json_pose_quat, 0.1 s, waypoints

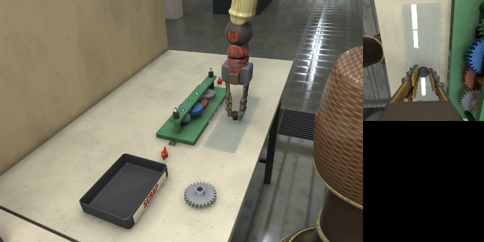R 459 30 34, 1 0 -100, 98 19 1, 30. Base. Camera 83 808 571, 52 -65 -55, -81 -58 -8
{"arm": {"position": [0.459, 0.030, 0.034], "rotation": [0.003, 0.637, 0.771, 0.004], "gripper": 0.030}, "base": [0.000, 0.000, 0.000]}

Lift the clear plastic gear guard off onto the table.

{"arm": {"position": [0.459, 0.030, 0.033], "rotation": [0.003, 0.637, 0.771, 0.000], "gripper": 0.050}}
